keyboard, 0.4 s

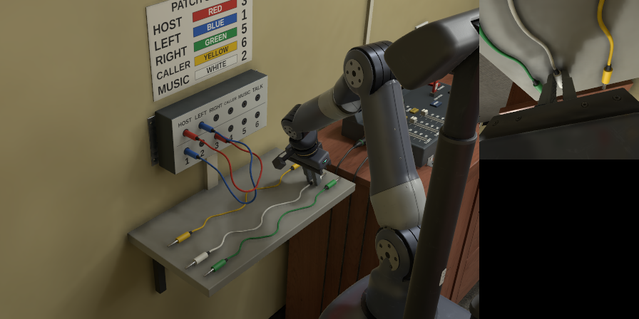R 199 938 1388, 24 93 26, -73 0 68, 13. Camera 953, 0 53 85, 100 0 0

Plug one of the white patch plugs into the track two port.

> r14 q1 x13
